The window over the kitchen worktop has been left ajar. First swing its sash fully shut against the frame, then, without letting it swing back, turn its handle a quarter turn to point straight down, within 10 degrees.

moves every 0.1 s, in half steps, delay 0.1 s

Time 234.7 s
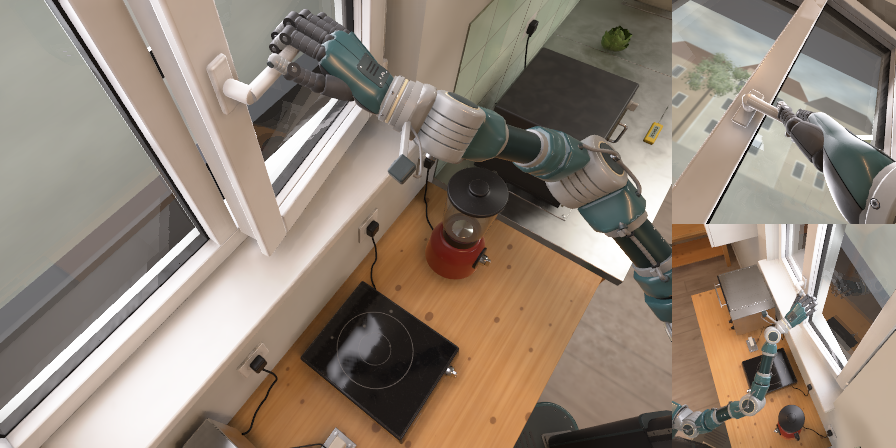C559 R473599366412536531469407521000t563596580i523581605m505584611r487578606l468569591e592649361

R459510528509512505500
R469510523508510502500
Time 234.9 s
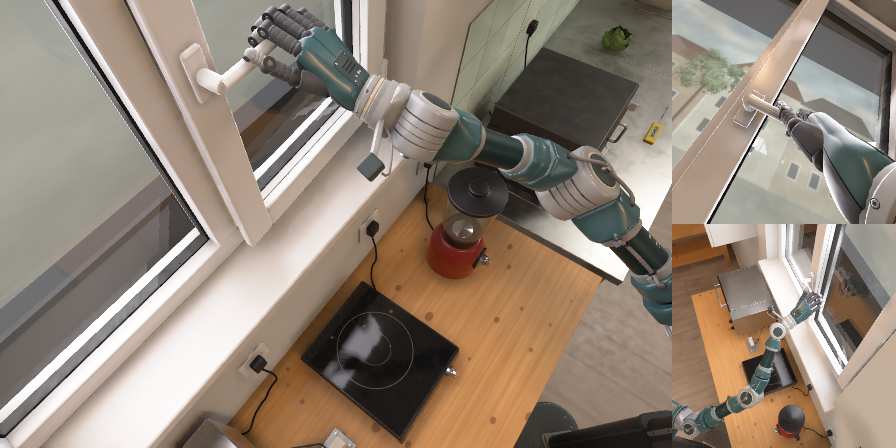C559 R467599369413534535472406520000t564596580i523582605m505584611r487579606l468569591e587649355

R476510520506508502500r500499500
R479510517t502495504i500497499
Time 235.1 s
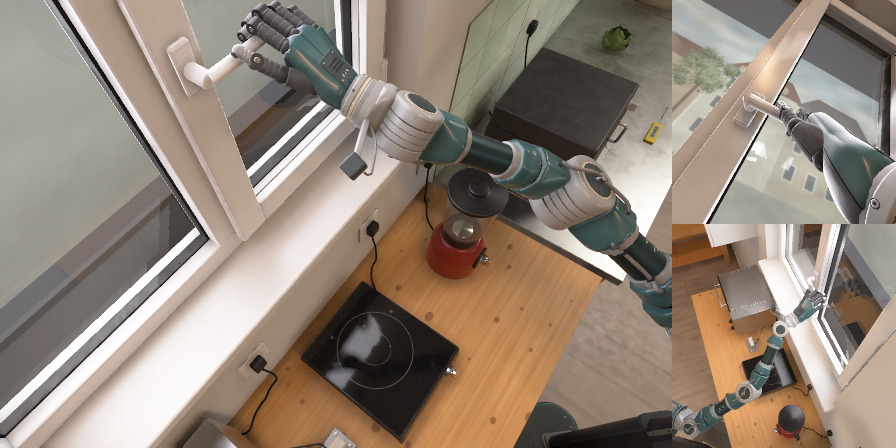C559 R464599371414533539473406519000t564596580i523582605m505584611r487579606l468569591e584648350

Rt502495505
R484514512502506499500i500499500
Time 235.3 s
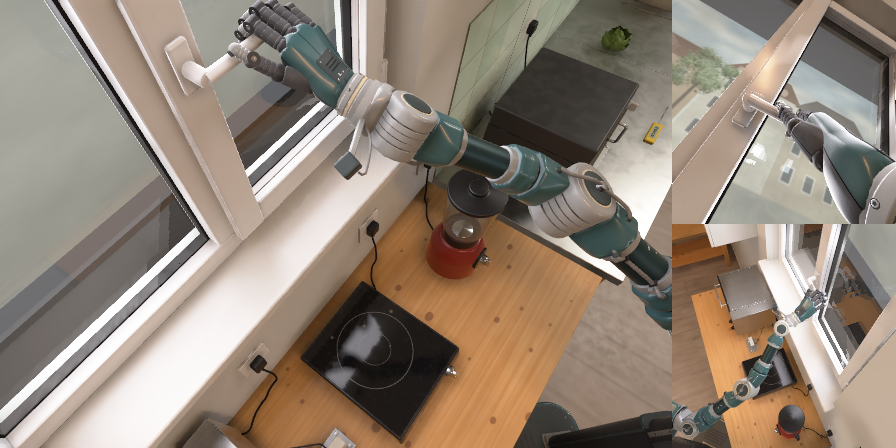C559 R463598372413530539475405518000t565596579i523580605m505584611r487579606l468569591e582649347

Ri500501500
Rt500496506
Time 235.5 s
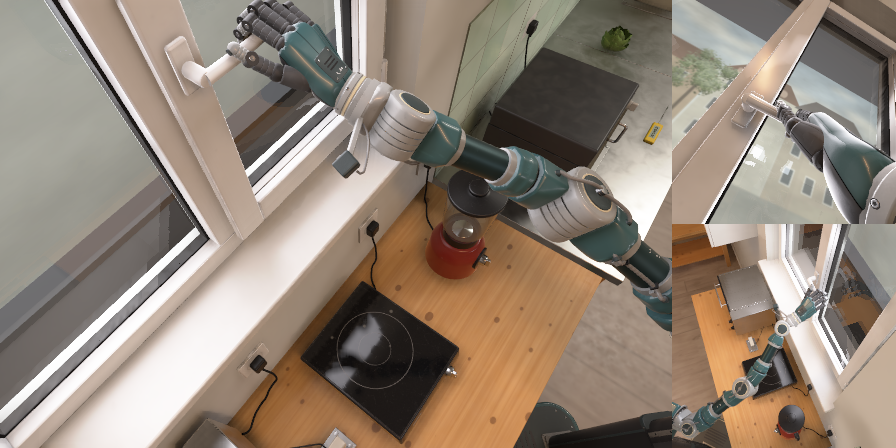C559 R462598372413529539476405518000t566595579i523579604m505584611r487578606l468569591e582649346

R487518509t499496506i500501500
R482526512
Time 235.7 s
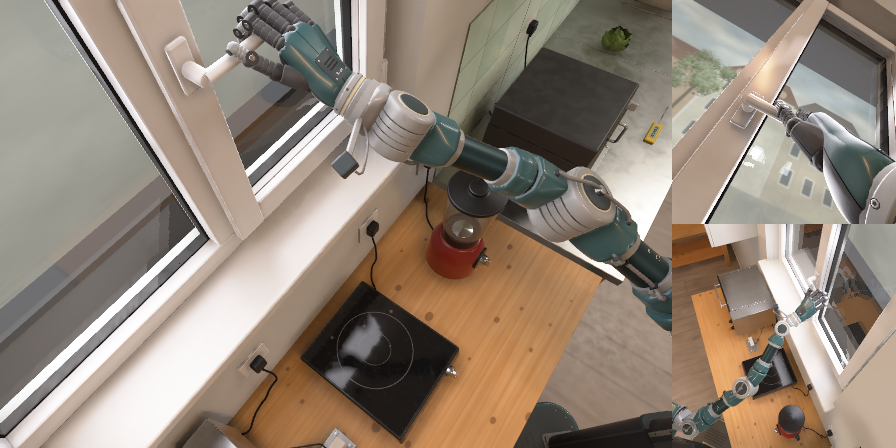C559 R462598373413529540476404517000t567595579i523580605m505584611r487578606l468569591e581649346

R476536512497504495500t500495506e492502485
R473546507486504498500t499495507e493502488
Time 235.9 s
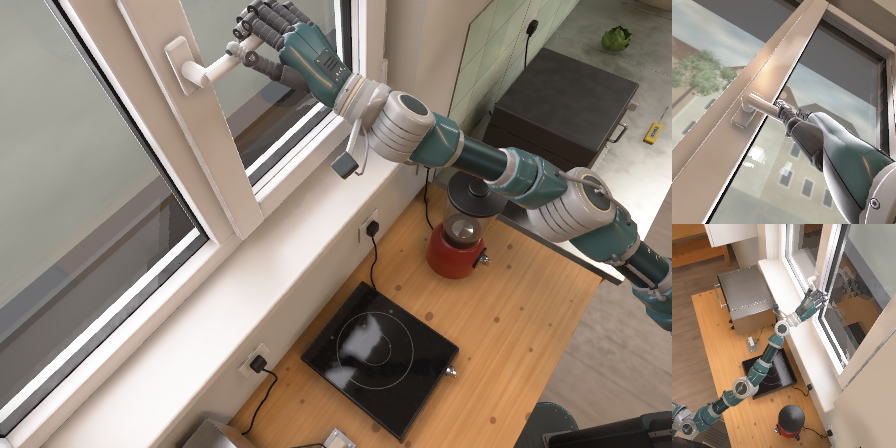C559 R462598372413528540477404517000t566596578i523580605m505584611r487578606l468569591e581649346

R469554498474504503500e492508492
R463560492467502508500e491512495
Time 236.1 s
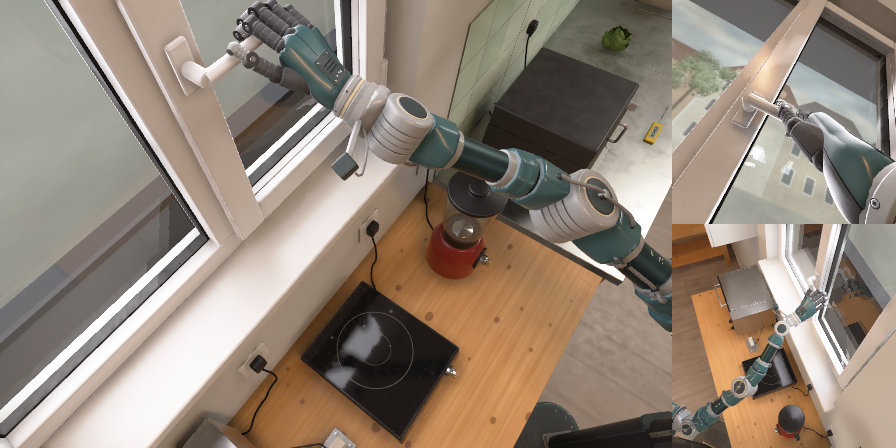C559 R462599372412529538478405521000t565597578i523581605m505584611r486581606l468569591e581648345

R460560487466500511500t499494508r501496500e489510495
R457560484466500511500m500499501e489510489
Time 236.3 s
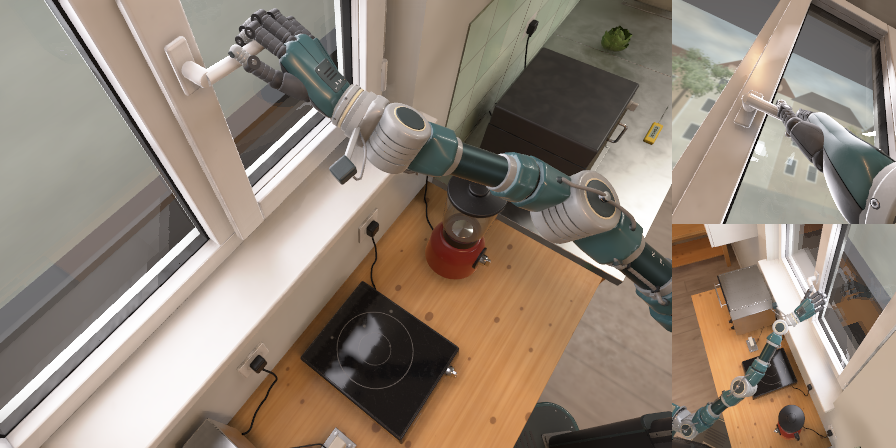C559 R461602370411530534481407532000t565596578i523581605m505585611r486581606l468569591e581649345

R456558480464498509500t498494508r501495500e486510484
R453554473464496509500t498494509e486508482
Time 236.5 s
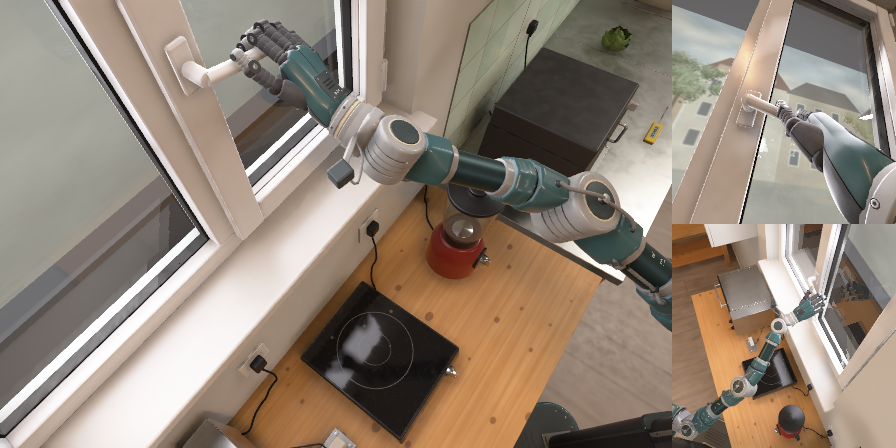C559 R460604368409528530487411543000t566596578i523581605m505585611r486581606l468569591e580649344

R453552468466494509500i500499501m500498500r501495500e486504482
R452548462466494509500r501495500e487504480
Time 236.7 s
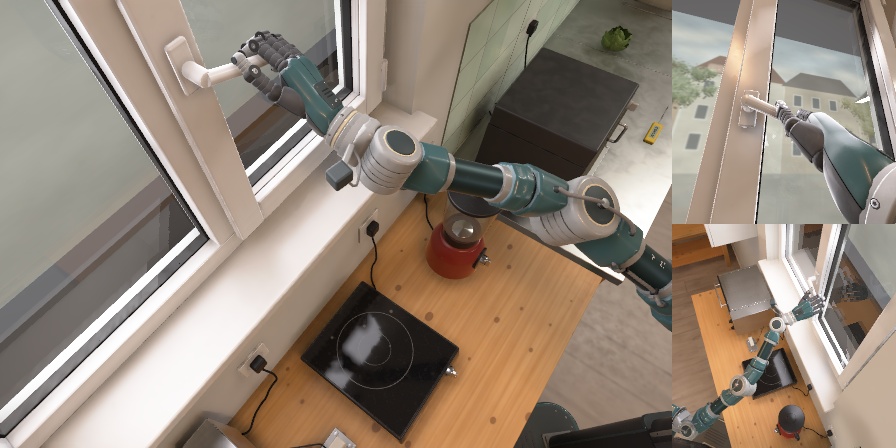C559 R459606366407527525490417554000t566595579i523581605m505585611r487580606l468569591e579649342

R452544456464490509500m500497500r501494500e487508480
R453540450465488507500e488508484
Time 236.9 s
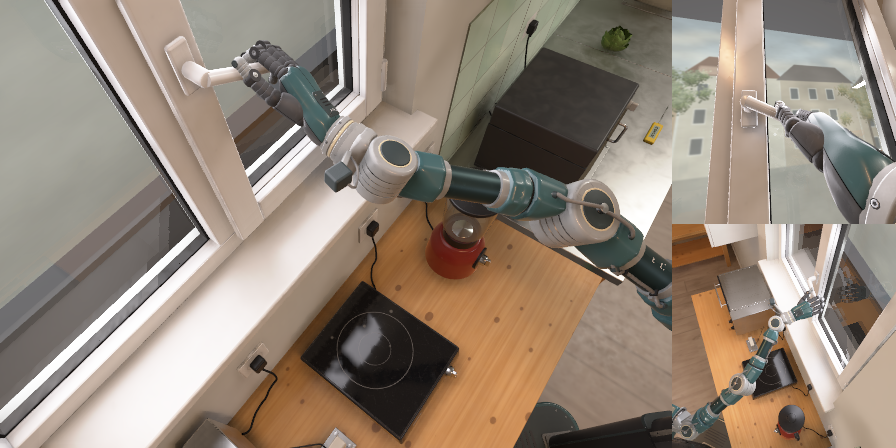C559 R458608364405524520494423564000t566594580i523580605m505585611r487580605l468569591e579649341

R455536446465486505500t497496507i500500499
R453532444467484506500
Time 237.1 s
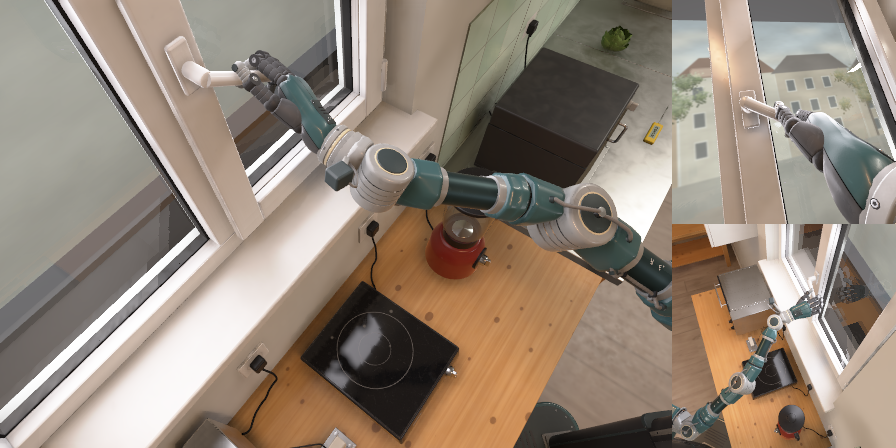C559 R457609361403521514495432573000t566594581i523580605m505584611r487579605l468569591e578650339

R452530439467480506500
R453526437469480506500t496498506r501494500
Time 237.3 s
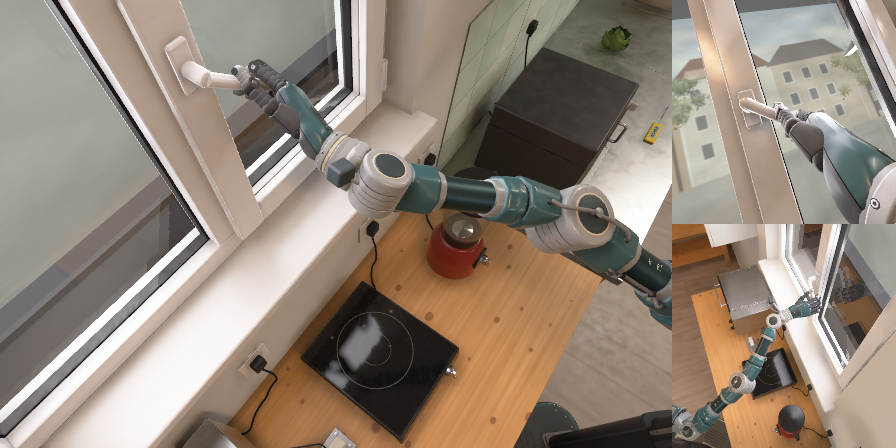C559 R456610358402518508495441580000t566593581i523580605m505584611r487579605l468569591e577650338

R453520435469478508500t496498505
R454518434469478508500t496499504m499498499
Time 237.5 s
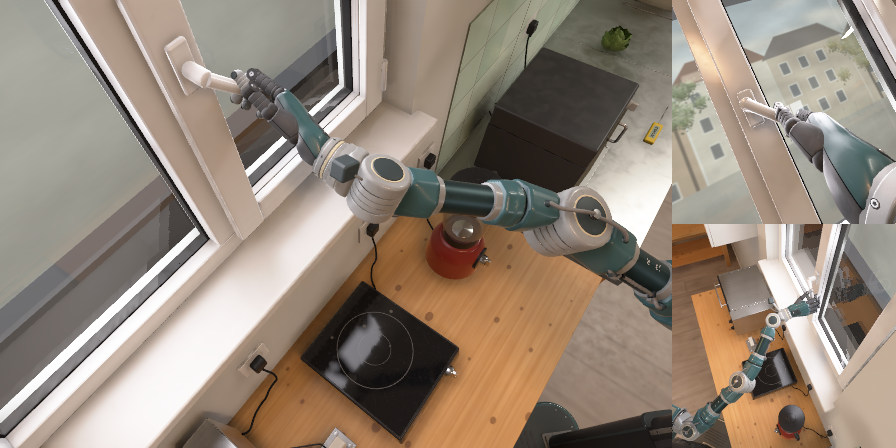C559 R455611355401514501493450586000t566593582i523580605m505584611r486579605l468569591e576651337

R456514432471476509500t495500503
R459508431472474511500t495501503r501495501
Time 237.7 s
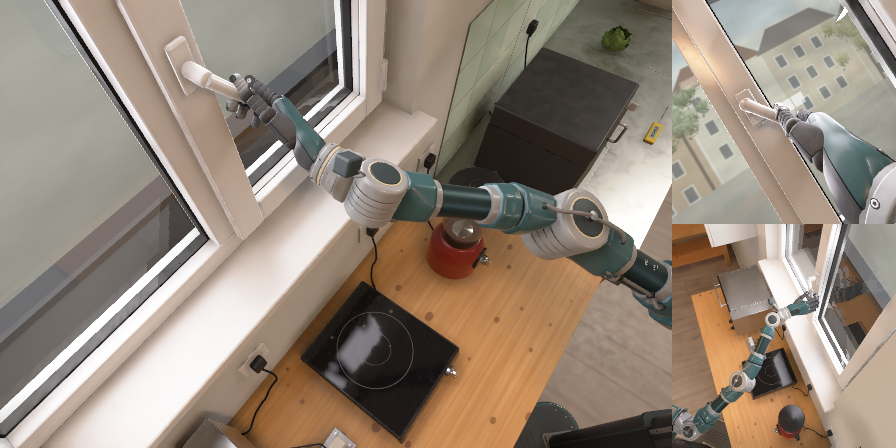C559 R453611352401508494491460591000t566593582i523580605m505584611r486578606l468569591e575652336

R461504429474474512500t495501503m500499500
R463500430474474514500
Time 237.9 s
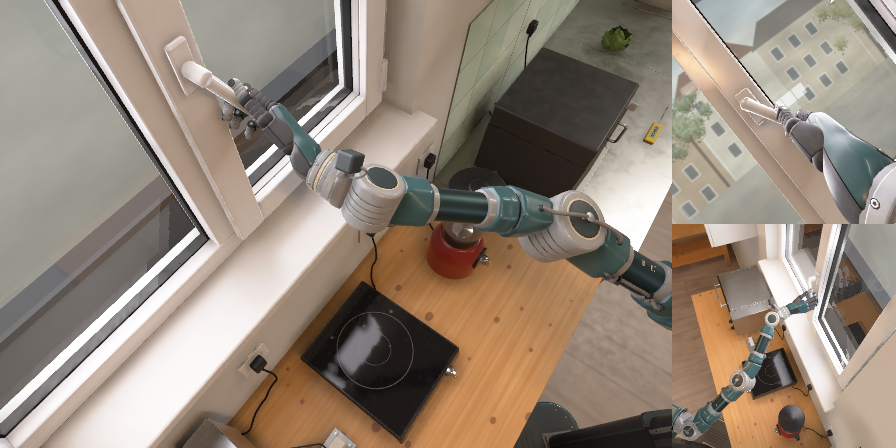C559 R452611349401501488488470595000t565594582i523580605m504583610r486578606l468569591e575652335

R468494429475472514500t496500502m500500501r502495500
R469490430477472517500t496500502
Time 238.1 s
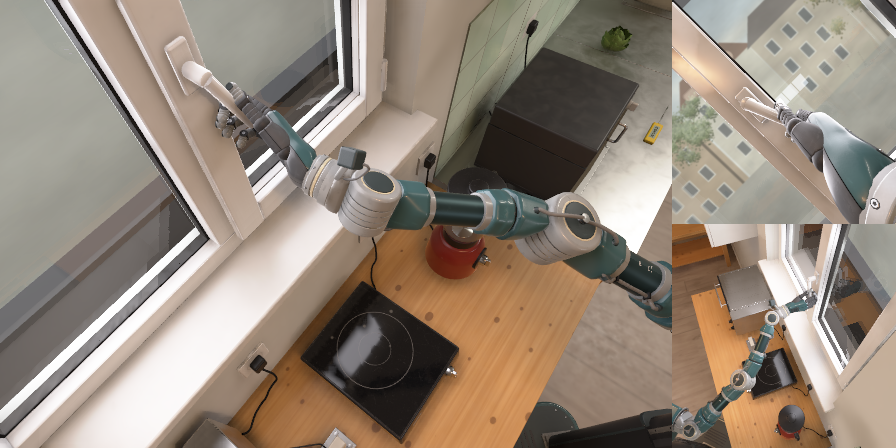C559 R450610347402494483484479596000t565594582i523580605m505583610r486578606l468569591e574653334

R473486431479472517500t497499502m500500501r503495499e494500484
R477482432478472519500t497500502m500501501e495498480
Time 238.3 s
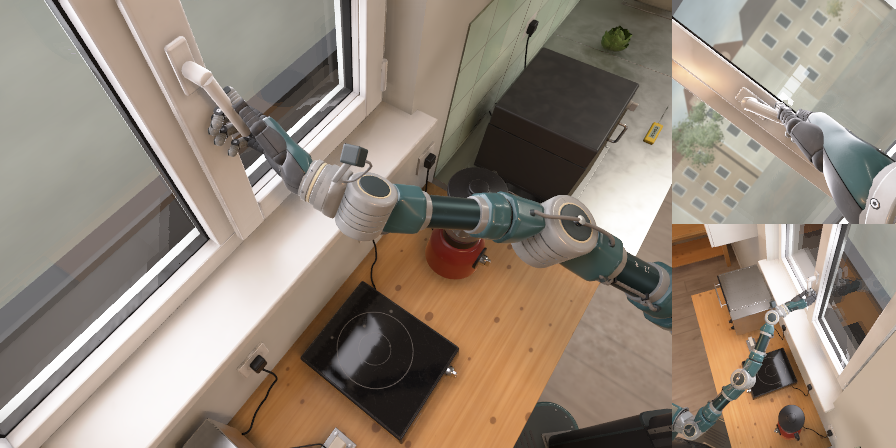C559 R449609344404485477479487597000t564595581i523580605m505583611r486578606l468569591e573654334

R480480435480474519500e494500478
R485482442491480512500t497500502
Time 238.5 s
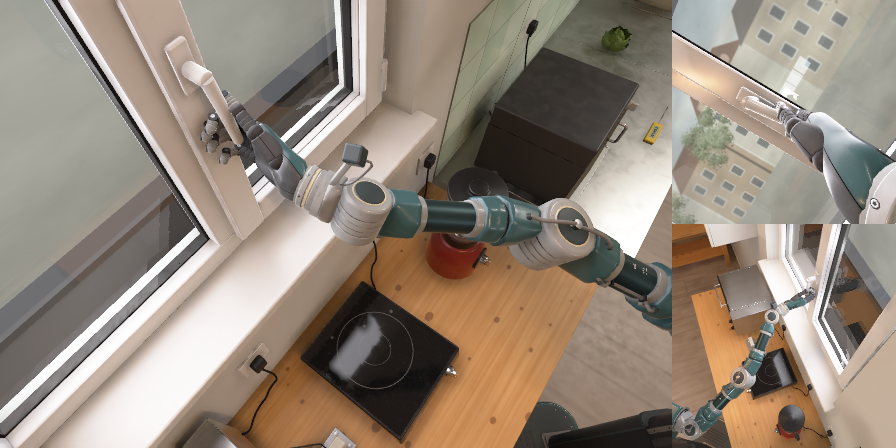C559 R448608341407475473474495596000t564595581i523580605m505583611r486578606l468569591e573654332

hold
Rr502496500
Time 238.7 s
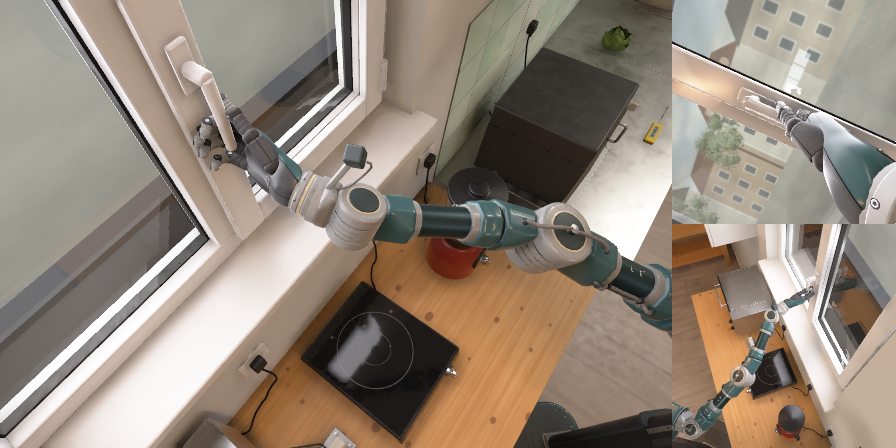C559 R447607339410468471470499595000t564595580i523580605m505583611r487578606l468569591e572654331

hold
R493490457m499501500
